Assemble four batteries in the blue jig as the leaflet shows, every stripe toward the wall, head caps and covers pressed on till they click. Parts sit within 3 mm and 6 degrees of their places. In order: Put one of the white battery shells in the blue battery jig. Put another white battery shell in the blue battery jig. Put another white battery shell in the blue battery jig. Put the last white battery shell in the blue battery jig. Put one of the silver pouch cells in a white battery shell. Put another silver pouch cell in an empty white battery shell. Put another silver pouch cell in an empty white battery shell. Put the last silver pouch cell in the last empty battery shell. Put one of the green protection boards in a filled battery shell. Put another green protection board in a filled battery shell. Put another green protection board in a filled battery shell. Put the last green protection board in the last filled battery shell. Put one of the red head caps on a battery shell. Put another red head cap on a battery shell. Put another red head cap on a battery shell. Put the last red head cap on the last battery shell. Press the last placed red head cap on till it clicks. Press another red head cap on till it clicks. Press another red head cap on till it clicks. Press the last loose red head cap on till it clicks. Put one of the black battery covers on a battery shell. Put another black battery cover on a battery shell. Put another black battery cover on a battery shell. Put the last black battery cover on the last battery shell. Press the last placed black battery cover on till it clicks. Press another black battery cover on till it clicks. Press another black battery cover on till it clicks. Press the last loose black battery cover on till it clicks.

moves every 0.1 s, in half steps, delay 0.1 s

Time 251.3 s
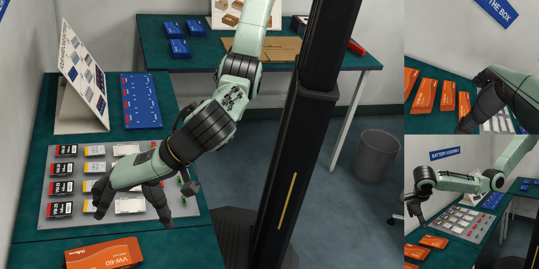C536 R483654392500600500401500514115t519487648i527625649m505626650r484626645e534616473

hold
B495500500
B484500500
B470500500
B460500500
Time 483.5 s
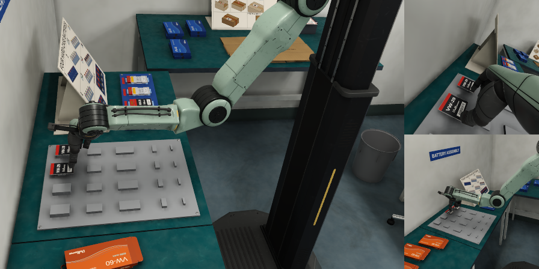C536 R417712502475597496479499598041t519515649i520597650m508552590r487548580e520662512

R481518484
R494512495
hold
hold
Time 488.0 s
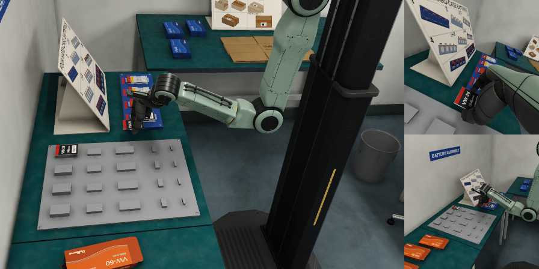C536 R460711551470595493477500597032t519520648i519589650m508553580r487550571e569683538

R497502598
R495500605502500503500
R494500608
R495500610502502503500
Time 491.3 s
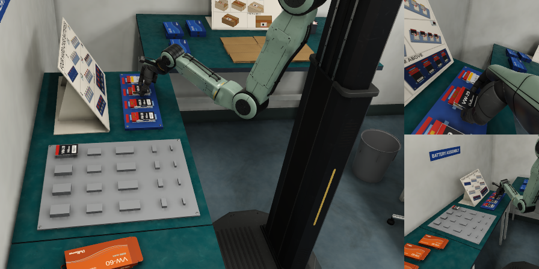C536 R457720626466594494476498597034t520520649i519592650m508553580r487550571e557680552

Rt499492500i500507500m500500503r500499502
Rt499491500m500499506r500499505
Rt499492500m500500507r500499506
Rt499494500m500500506r500499505
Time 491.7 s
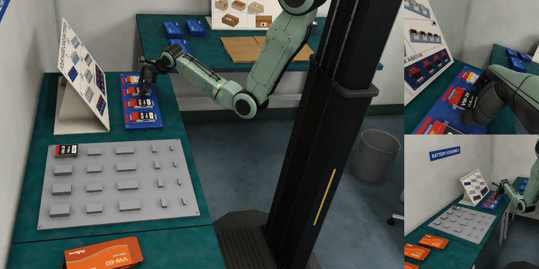C536 R457720626466594494476498597042t520515649i519597650m508553583r487549573e557680552

Rr500499504
Rt498497500m500500502
Rt498498500
Rt498499500m500500501
Rt498500500
Rt498501500
R502500499
R502488499t499502500
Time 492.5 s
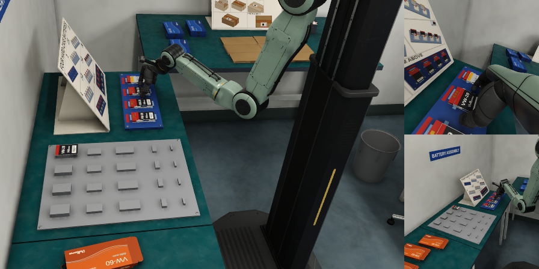C536 R457720626466594493476498597046t519510649i519598650m508553589r487548580e557680552

R500474497i501499500
R499466488t501501500
R500468473t501505500i501495500m500500498r500500499
R503474446t501502500i500499500m500499500r500501500
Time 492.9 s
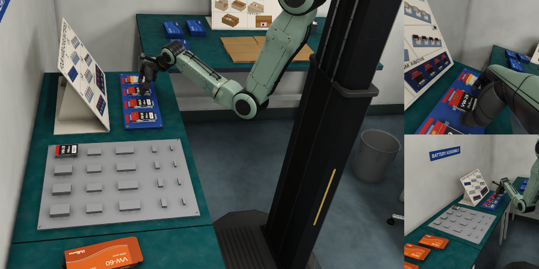C536 R457715625466594494476498597045t519512649i520598650m508553589r487548580e557680552

R502480422500500497500t501502500i500499500
R504488403i499502500m500500501r500500501
R504496393499500498500
R503500389498500497500i500501500
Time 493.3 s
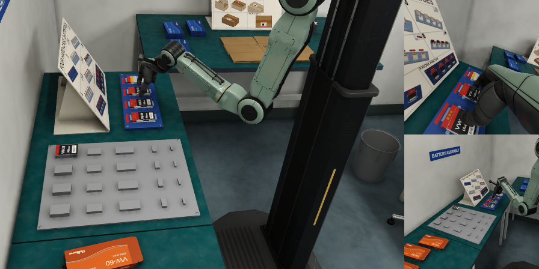C536 R458711609466594495477497597041t520515649i520596650m508552589r487549580e562682546

R502500387
R505502388499500498500
R505502388498500497500
R504500386498500497500
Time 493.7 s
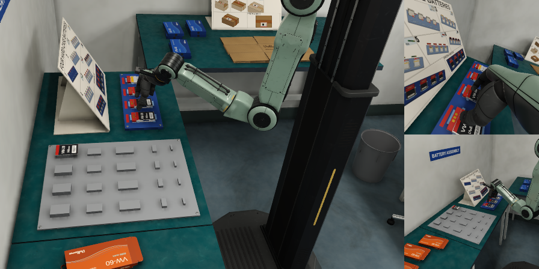C536 R459711585468595495477497597041t520515649i520597650m508552589r487548580e569683540

R503502389499500496500
R502502400
R499500410498498497500
R493500419
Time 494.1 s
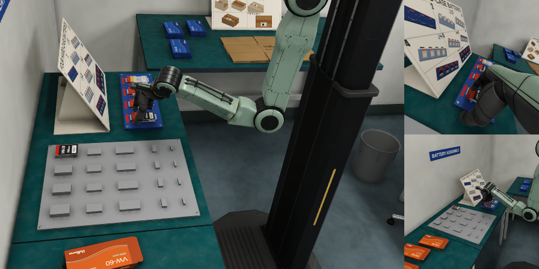C536 R460711561470595496478497598041t520515649i520597650m508552589r487548580e571683538

R486502426498500497500
R478502432
R467500437498500497500
R459500443
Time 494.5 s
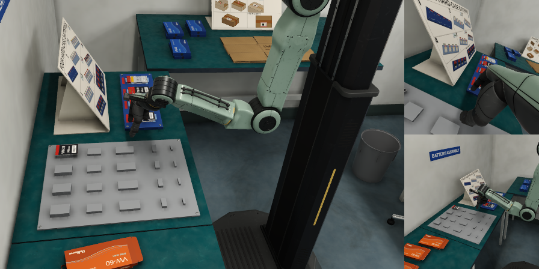C536 R458711545471596496478498598041t520515649i520597650m508552589r487548580e565682536

R451500449
R441500456499500498500
R433498462
R420498464499500498500
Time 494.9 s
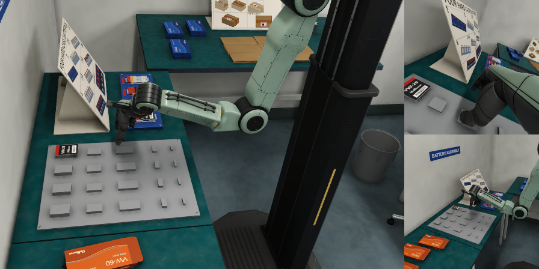C536 R445711532472596495479499598041t520515649i520597650m508552589r487548580e549679530

R408500465500500497500
R401500466
R400502464499500498500
R409506467
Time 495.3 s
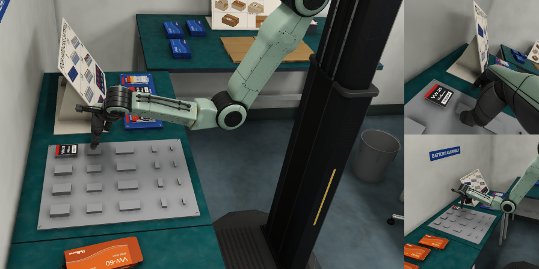C536 R428711525474597496479499598041t520515649i520597650m508552589r487548580e534673525

R420510471
R440514479
R465518489
R485514496
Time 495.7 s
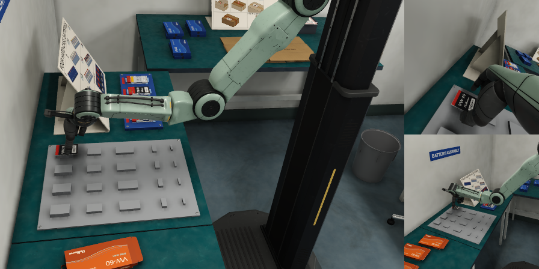C536 R410713519475597496479499598041t520515649i520597650m508552589r487548580e517661519

hold
R500500500
hold
hold
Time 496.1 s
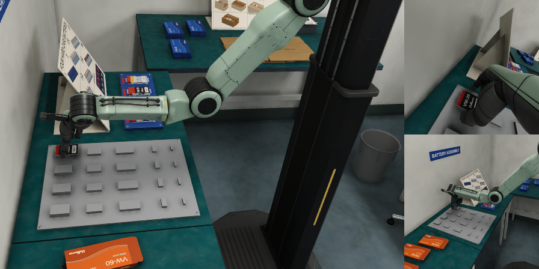C536 R408715518475597495479499598041t520515649i520597650m508552589r487548580e515660518

R504506505
R507512513
R507518513499500498500
R504520509
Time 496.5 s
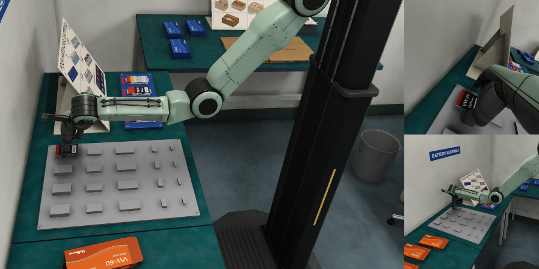C536 R409717519475597495479499598041t520515649i520597650m508552589r487548580e516661519

R502520503
R500516500
R500508500
hold
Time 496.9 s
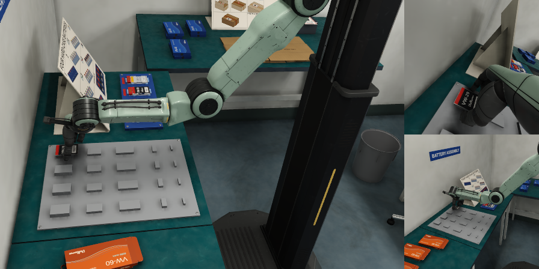C536 R409721520475597495479500598041t520515649i520597650m508552589r487548580e516661520

Rt500501500i500499500
R500500500t500504500i500496500
Rt500508500i500492500
Rt500510500i500490500
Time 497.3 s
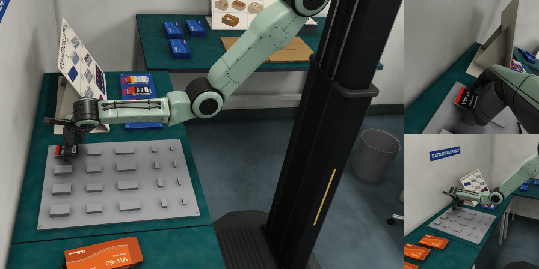C536 R410721521475597495479500598038t520517649i520595650m508552589r487548580e516661520

Rt500503500i500497500r500500499
R500500500t500503499i501496499m500500496r500500496
hold
Rt500506499i500495499m500500496r500500496
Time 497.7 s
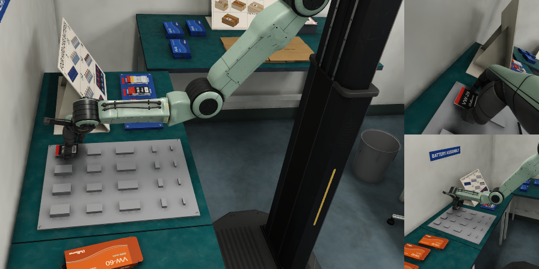C536 R410721520475597495479500598032t520520649i520590650m508553587r487548578e516661520

Rm500500496r500500497
Rm500500496r500500497
Rm500500496r500501497
hold
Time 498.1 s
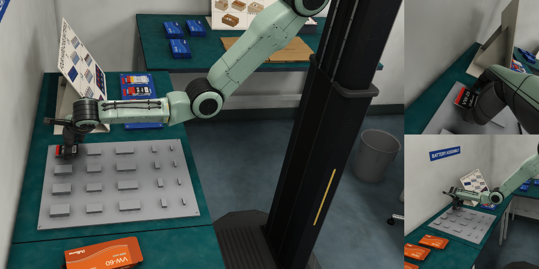C536 R410721520475597495479500598032t520521648i519590649m508553582r487549574e516661520

R500490500
R500476500
R510468503
R519466506
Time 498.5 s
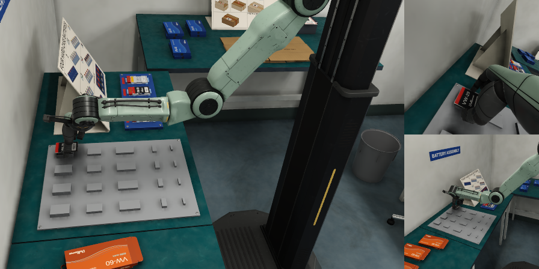C536 R410717521475597495479500598032t520521648i519590649m508553580r487549572e517662520

R538470512
R558476519500500503500
R580486526
R596492530
